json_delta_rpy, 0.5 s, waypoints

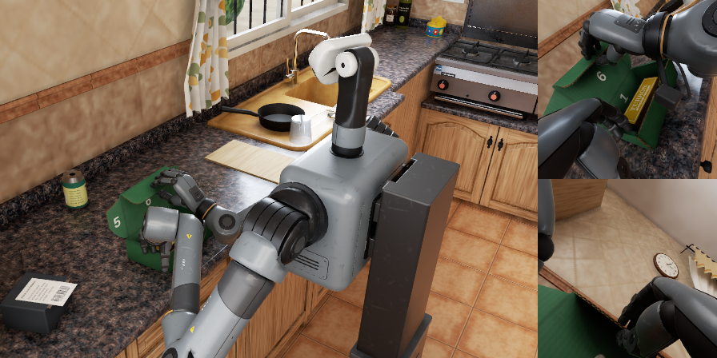R 591 -13 1082, 97 7 -23, 23 1 97, 5, tips 17 36 123, 24 57 125, 6 58 125, -13 57 121. L 473 111 975, 6 -4 -100, -82 57 -7, 60, tips 17 -8 124, 27 -85 125, 6 -85 125, -16 -86 121. Base. Camera -345 917 1866, 46 -73 -50, -84 -55 4

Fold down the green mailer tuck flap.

{"right": {"position": {"x": 11.8, "y": 0.3, "z": -26.4}, "rotation": {"roll": -1.3, "pitch": 18.4, "yaw": -0.3}, "grip": 0.40, "thumb": {"thumb_x": -0.2, "thumb_y": -17.2, "thumb_z": 0.4}, "index": {"index_x": 1.5, "index_y": 18.2, "index_z": -1.2}, "middle": {"middle_x": 0.0, "middle_y": 15.7, "middle_z": -1.3}, "ring": {"ring_x": -1.2, "ring_y": 12.5, "ring_z": -0.3}}, "left": {"position": {"x": 0.0, "y": 0.9, "z": -3.4}, "rotation": {"roll": 0.3, "pitch": 0.6, "yaw": 0.0}, "grip": 0.62, "thumb": {"thumb_x": 0.1, "thumb_y": 0.2, "thumb_z": 0.0}, "index": {"index_x": 0.1, "index_y": 2.5, "index_z": 0.2}, "middle": {"middle_x": 0.0, "middle_y": 0.0, "middle_z": 0.1}, "ring": {"ring_x": -0.3, "ring_y": 0.2, "ring_z": 0.0}}}
